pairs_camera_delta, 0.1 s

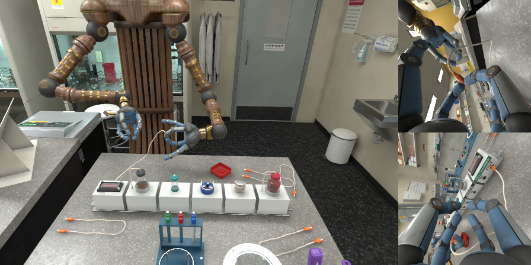R -346 12 1215, 31 77 -55, 33 46 83, 30, tips 0 -25 179, 25 0 179, 0 25 178, -25 0 179. L -174 32 1229, -99 14 -3, 5 58 81, 5, tips 0 12 162, 116 0 177, 0 -13 163, -115 0 177. Base. Camera 812, 2 -88 -47

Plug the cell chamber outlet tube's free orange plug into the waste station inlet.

R: position x=+33 y=-11 z=+4 rotation rx=-0.8 ry=-2.8 rz=-8.7 grip=+1 thumb thumb_x=+0 thumb_y=+0 thumb_z=+0 index index_x=+0 index_y=+0 index_z=+0 middle middle_x=-1 middle_y=+0 middle_z=+0 ring ring_x=+0 ring_y=+0 ring_z=+0 | L: position x=-15 y=-4 z=-14 rotation rx=-6.6 ry=-2.7 rz=+4.8 grip=-5 thumb thumb_x=+0 thumb_y=-7 thumb_z=-6 index index_x=+0 index_y=+0 index_z=+0 middle middle_x=+0 middle_y=+12 middle_z=-9 ring ring_x=-1 ring_y=+0 ring_z=-1 | base forward=+0 left=+0 turn_left=+0.0
